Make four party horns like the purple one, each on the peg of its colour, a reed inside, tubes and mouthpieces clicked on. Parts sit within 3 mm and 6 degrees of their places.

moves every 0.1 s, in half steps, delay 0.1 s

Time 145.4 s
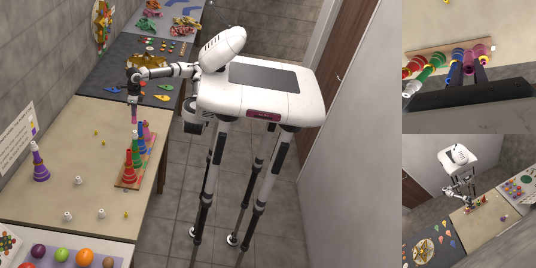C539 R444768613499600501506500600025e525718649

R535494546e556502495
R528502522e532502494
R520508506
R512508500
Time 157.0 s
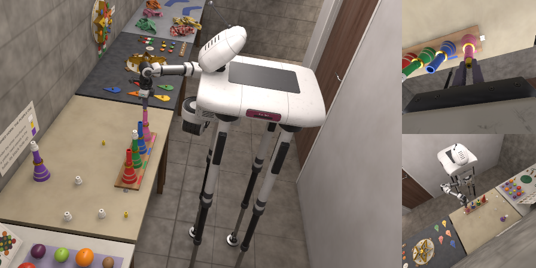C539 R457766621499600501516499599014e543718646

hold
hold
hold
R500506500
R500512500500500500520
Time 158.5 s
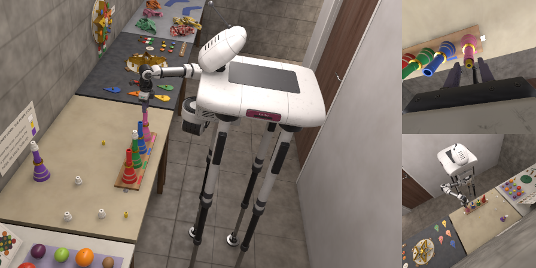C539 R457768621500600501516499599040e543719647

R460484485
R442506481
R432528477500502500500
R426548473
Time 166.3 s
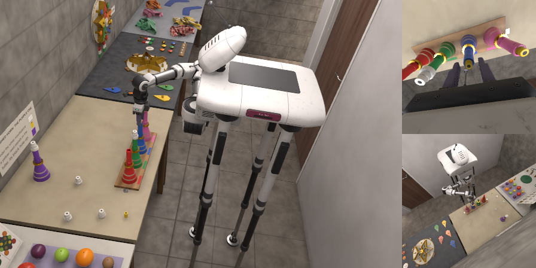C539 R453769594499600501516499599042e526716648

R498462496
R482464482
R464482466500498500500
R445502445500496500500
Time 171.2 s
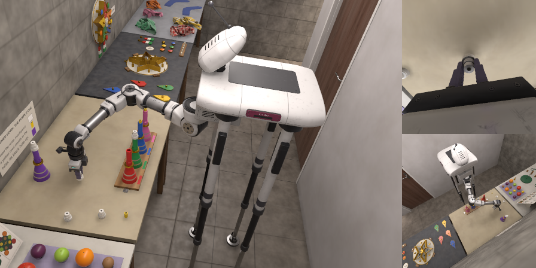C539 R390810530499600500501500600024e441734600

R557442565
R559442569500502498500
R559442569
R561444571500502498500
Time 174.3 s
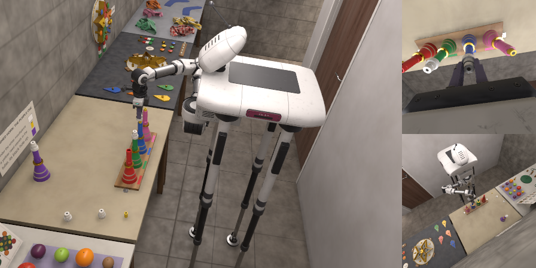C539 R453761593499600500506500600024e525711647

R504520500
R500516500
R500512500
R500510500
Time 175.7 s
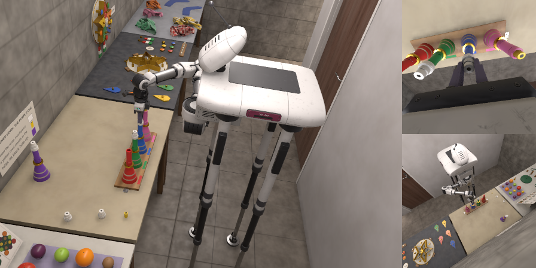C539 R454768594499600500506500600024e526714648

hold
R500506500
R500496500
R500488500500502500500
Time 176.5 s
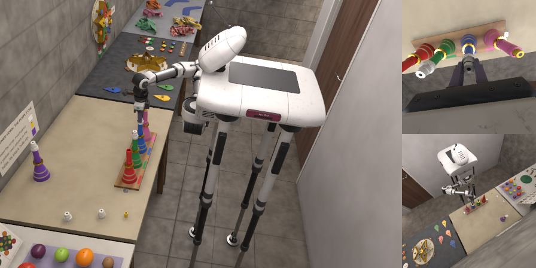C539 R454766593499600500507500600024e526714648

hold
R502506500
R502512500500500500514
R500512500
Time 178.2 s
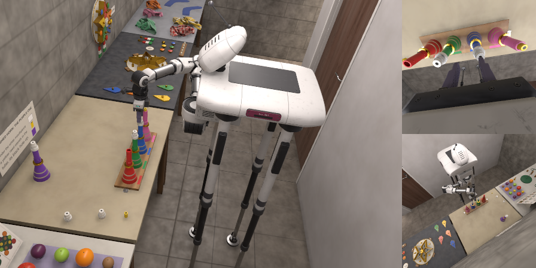C539 R454758583499600501504499600044e522707646

R499500390500490500500e384496480
R499502390498490500500e374506472
R499506388498492500500e371504460
R499510388498492500500e369510448
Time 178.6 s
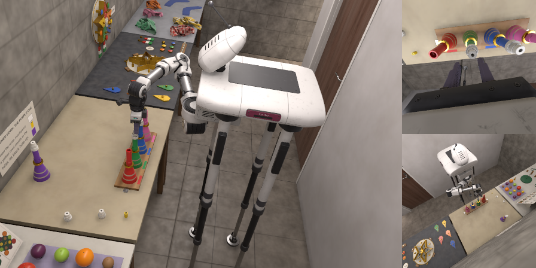C539 R453758560499600501497499600040e498705641

R499516390500490500500e371510436
R499524394500490500500e381506424
R499530394498492500500e385522418
R499540398498492500500e397524413
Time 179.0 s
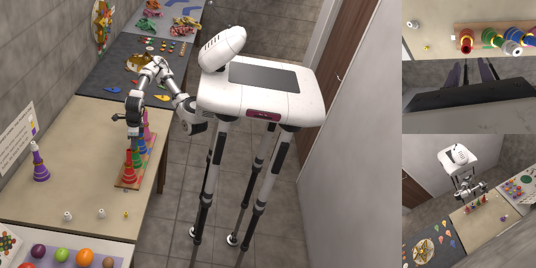C539 R453762539499600501492499600040e471706627

R499550402498492500500
R499560408498492500500
R499568414498494500500
R497574420498494502500
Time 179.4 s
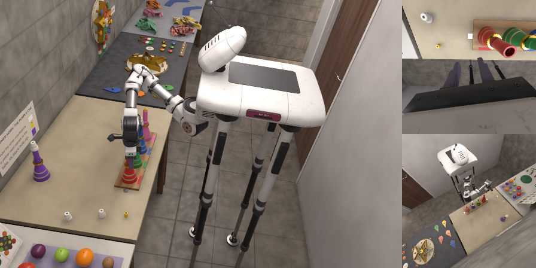C539 R453772517500600500486500599040e451709608

R497578422498494502500
R499578424498494500500
R499578424498494500500
R497578424498494500500
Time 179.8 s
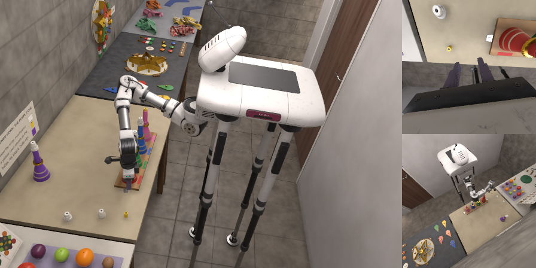C539 R453791498500600500481500598040e439715589

R497576426500494500500
R499566438500494502500
R499554454498496502500
R498540476
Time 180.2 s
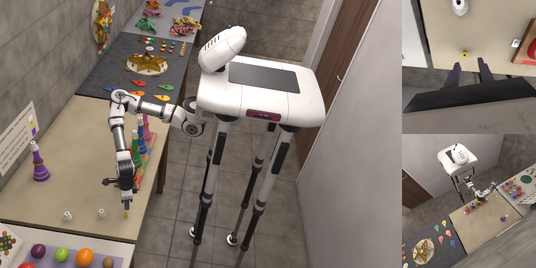C539 R453806483499600500477499597040e434724570

R498530494
R498516500
hold
hold
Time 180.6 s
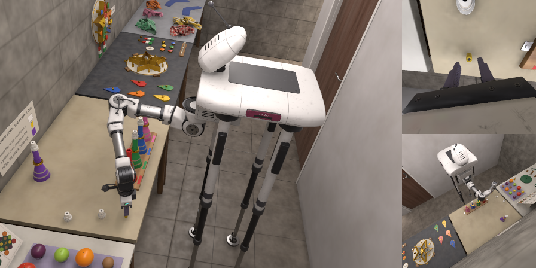C539 R453811481499600500477500597040e433728567

hold
R500514502
R500528502
R498532502
R498528502500500500468
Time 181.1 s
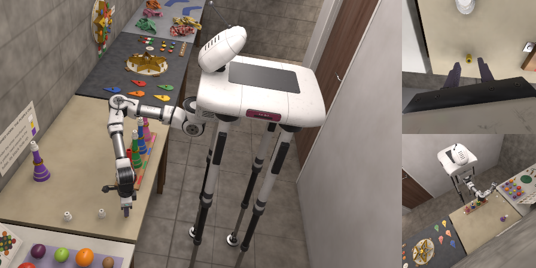C539 R453814482499600499477500597040e433730567

R500520500
R502512500
R500506500
hold
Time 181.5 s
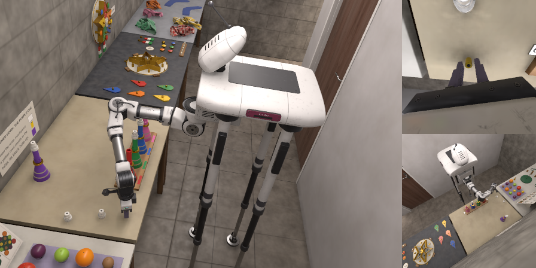C539 R453818482499600499477500597018e432732566

R500502500500500500493
R500502500500500500493
R500502500500500500493
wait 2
R500480502
R498456506
R494440526500502500500
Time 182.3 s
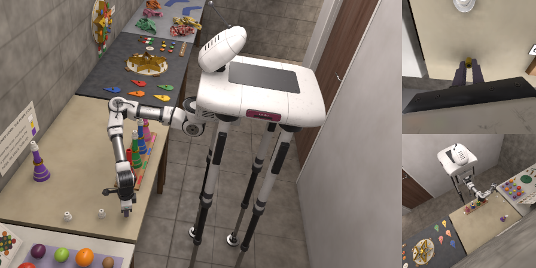C539 R453817482499600499477500597014e433732567

R489432546502504500500
R487428562502506500500
R487426568500506500500
R487426572500506498500
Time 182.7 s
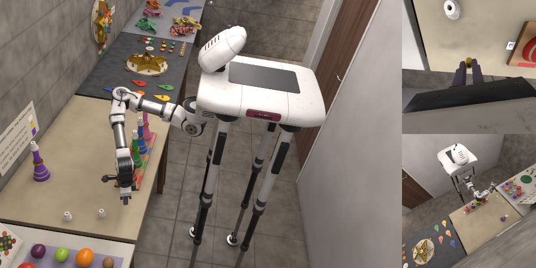C539 R451803490499600500479500598014e435723577

R485424572502506498500
R485424570502506500500
R485426570500506500500
R485426572500506500500
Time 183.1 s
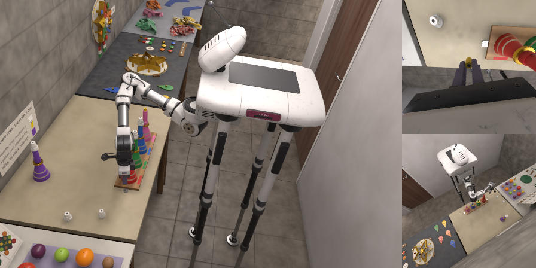C539 R448786506499600499484500599014e443713596

R485426572502506500500
R485428572502506498500
R485432572502508498500
R485442570
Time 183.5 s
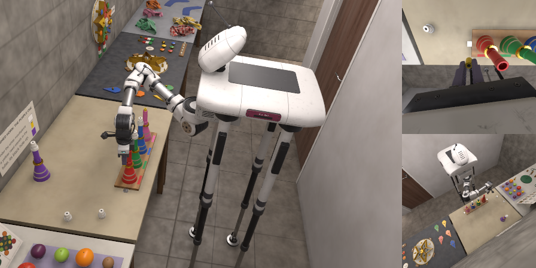C539 R445770521499600499488500599014e455707612

R487456566500506500500
R493476552
R500492536502504500500
R508504518502502500500
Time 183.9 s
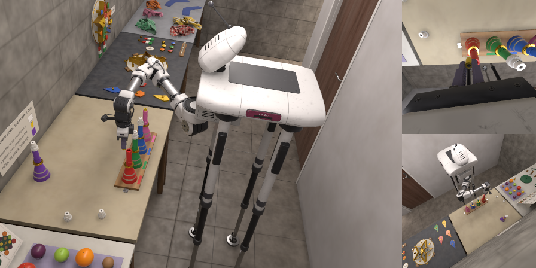C539 R443761535499600499492501600014e466707624

R514508506
R510506502
hold
R500502500
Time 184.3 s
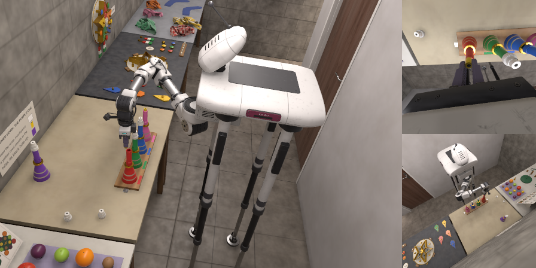C539 R445762538499600500493500600014e468707626

hold
hold
hold
hold
R510506500
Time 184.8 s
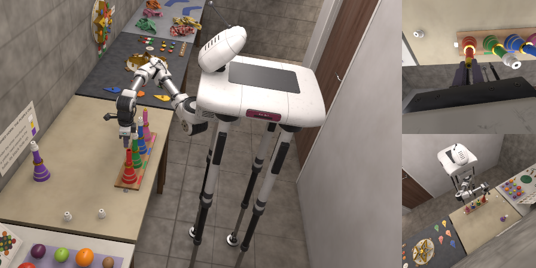C539 R445762538499600500493500600014e468707626

R520512500
R516516502
R508516502
R502514500
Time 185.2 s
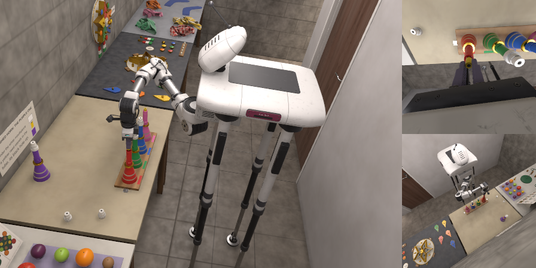C539 R448764538499600500493500600014e468708626

R500512498
hold
hold
hold
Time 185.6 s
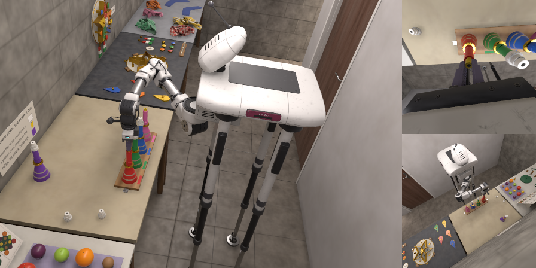C539 R448766538499600500493500600014e468709626

R500508502
R500514502500500500522
R500514500
R500508498500500500528
hold
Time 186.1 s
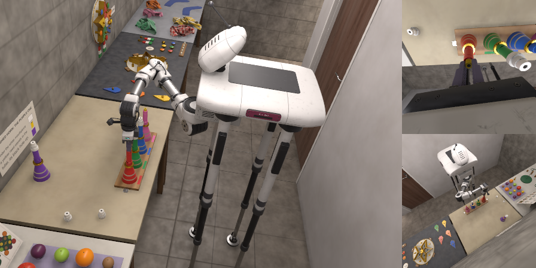C539 R448769538499600500493500600014e467710627

R500502500
hold
hold
hold
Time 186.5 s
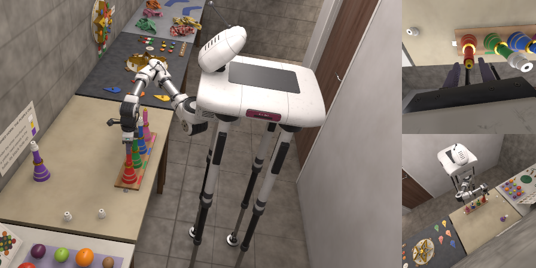C539 R448769538499600500493500600042e467710627

R500478500500500500508
R498458496
R490456478500498500500
R483470454500496500500
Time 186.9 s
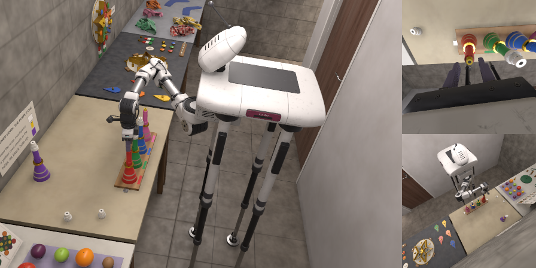C539 R447763537499600500493500600042e468708626

R477492436500494500500
R473512428500494500500
R471532424500494500500
R471546424500494500500
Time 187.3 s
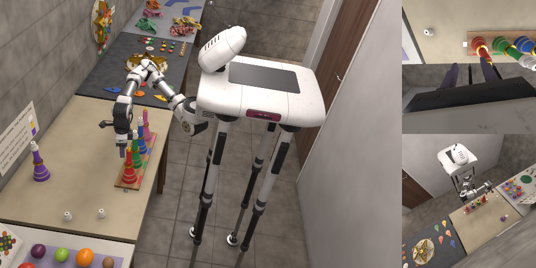C539 R442763523500600500489500599050e458705615

R471560424500494500500
R471570424498494502500
R473574426498494502500
R473574426498494500500
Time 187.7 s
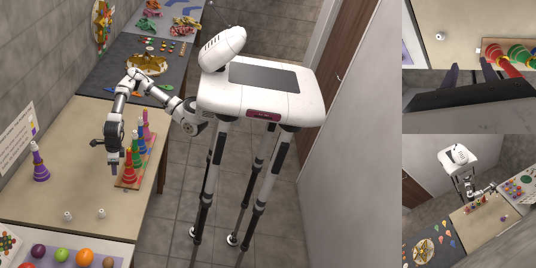C539 R436776507500600500485500599050e446710599

R471574424498494500500
R471574426500494502500
R473572428500494502500
R475570432498494502500
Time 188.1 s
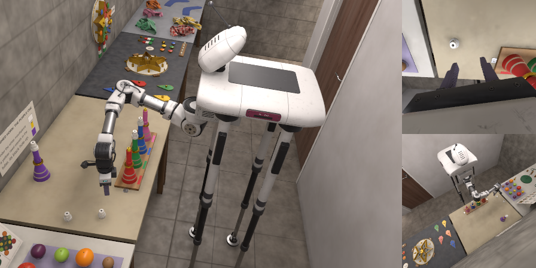C539 R431790493500600500481500598050e437718582

R479564444498494500500
R485556462
R492542480
R498528494
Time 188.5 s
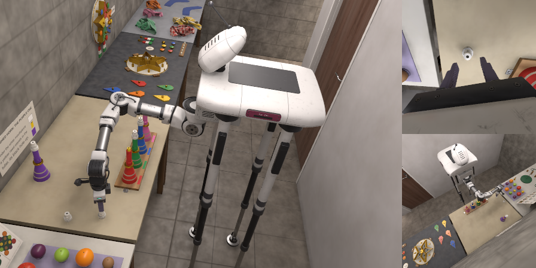C539 R426805480500600500477500597050e433727570

R500514500
hold
R500500500
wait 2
R500520500
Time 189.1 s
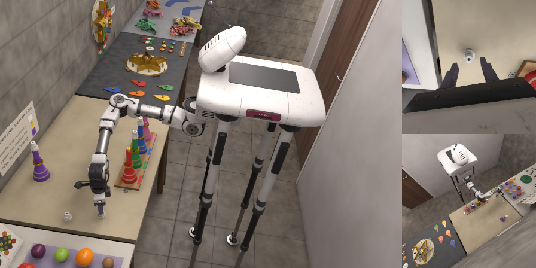C539 R426807480500600500477500597050e433729569

R500540500
R500546500
R500540500500500502460
R500528500500500502460
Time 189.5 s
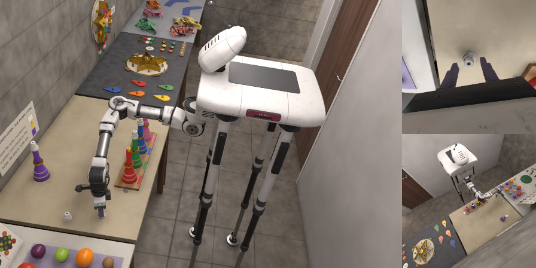C539 R426813480500600500477500597050e433733568

R500518500500500500460
R500510500
R500504500500500500472
hold
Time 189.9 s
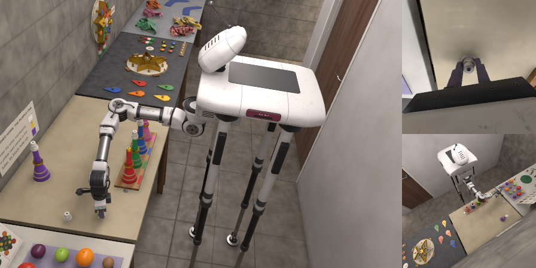C539 R426818480499600500477500597029e432735567

R500500500500500500490
R500500500500500500490
R500500500500500500490
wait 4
R500478502
R502454508
R508438528500502500500
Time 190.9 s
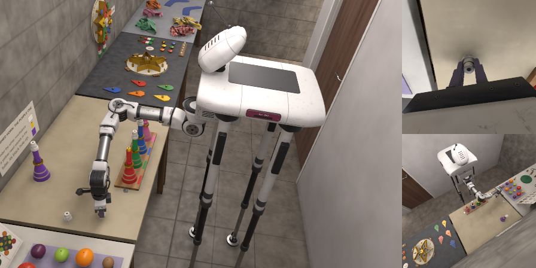C539 R426818480499600500477500597023e432734567

R511434550500504500500
R515430566500506500500
R517428574500506498500
R519426576500506498500
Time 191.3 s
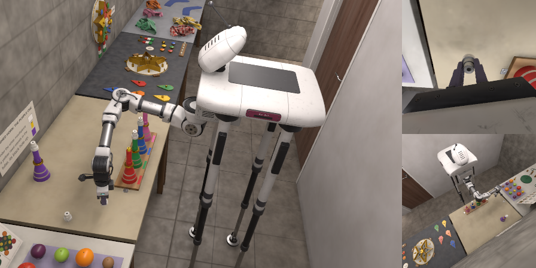C539 R427805488499600500479500598023e435725578

R519426576502506498500
R519426576502506500500
R519426576502506500500
R519424576500506498500
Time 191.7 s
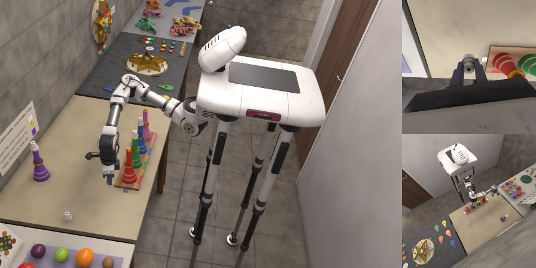C539 R432787506499600500484500599023e442715595

R517424576500506498500
R517426576500506498500
R517428574502506500500e555488569
R517432570502506500500e545512561
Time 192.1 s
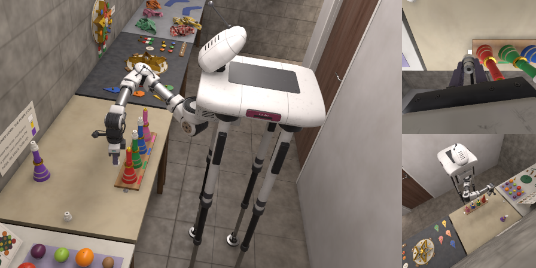C539 R436771522499600499489501599023e454708612

R515440562502506498500e541510551
R513458546500504498500
R514474532
R516492516
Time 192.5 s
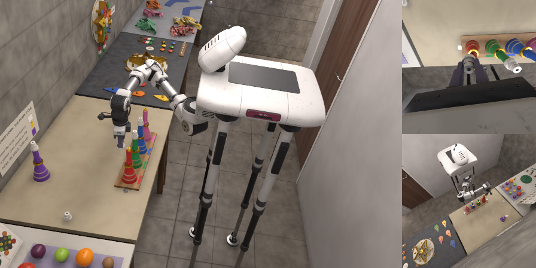C539 R440758535499600500492500600023e464709623

R516506506
R510508502
R504502500500502500500
hold
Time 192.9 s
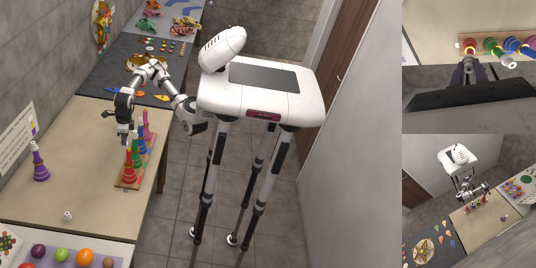C539 R443758538499600500493500600023e466709625

hold
hold
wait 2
R514506502
R526512502
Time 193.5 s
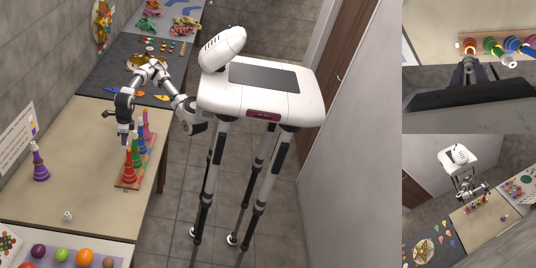C539 R443758538499600500493500600023e466709625

R526518502
R516522500
R508524500
R504522500
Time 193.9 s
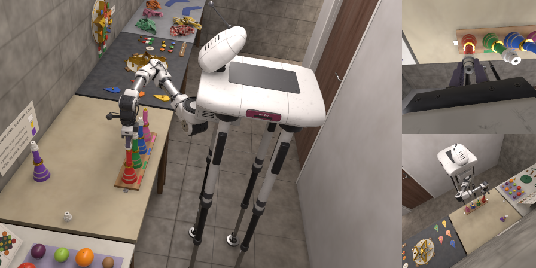C539 R447762538499600500493500600023e467710626

R500518500
R498512500
R500508500
R500506500
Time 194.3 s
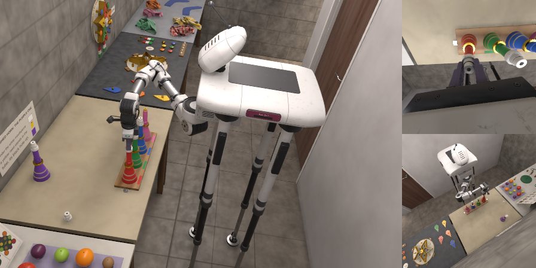C539 R448765538499600500493500600023e467712627

hold
hold
hold
R500510500
R500520500
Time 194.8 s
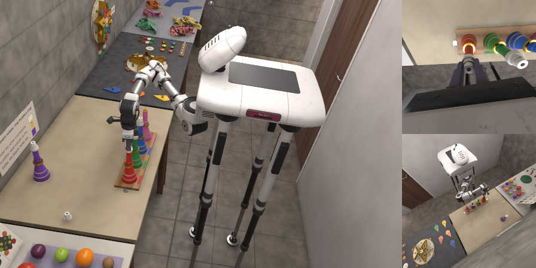C539 R448766538499600500493500600023e467712627

R500524500
R500524500
hold
hold
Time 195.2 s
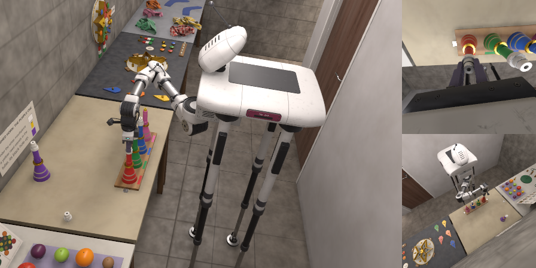C539 R448769538499600500493500600023e466713627

R500506500
R500496500
R500488500
R500484500
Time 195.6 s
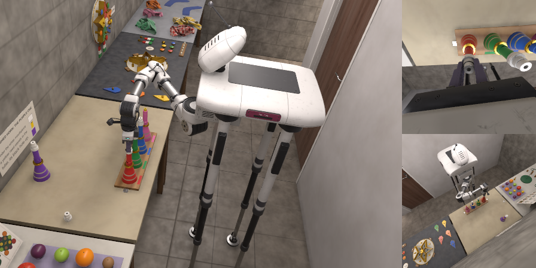C539 R447768538499600500493500600023e466713627

hold
R500496500
hold
hold
hold
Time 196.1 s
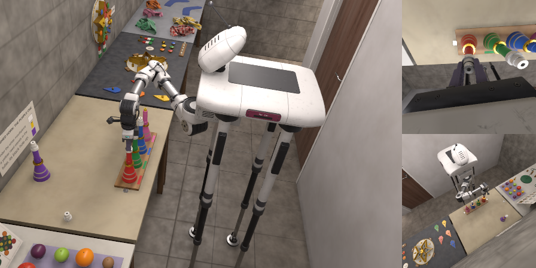C539 R448766538499600500493500600023e467712627

R500506500
R500512500500500500521
R500512500
R500508500500500500527
R500504500
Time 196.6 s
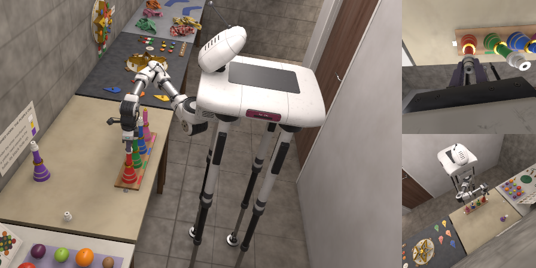C539 R448768538499600500493500600023e466713627

hold
hold
hold
hold
R500476500
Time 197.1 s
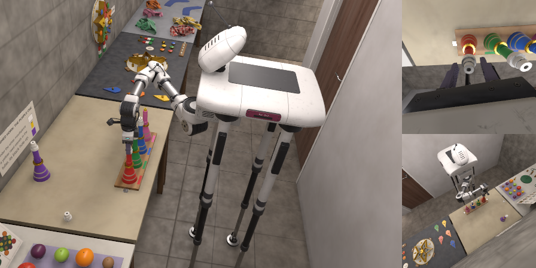C539 R448769538499600500493500600050e466713627

R500454500
R492452492
R480466478500498500500
R463486458
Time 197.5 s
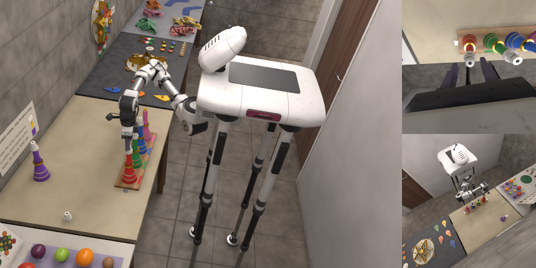C539 R446760537499600500493500600050e467710626

R447504439500498498500
R441520433500496500500
R441532433e447500433
R441544433500496502500
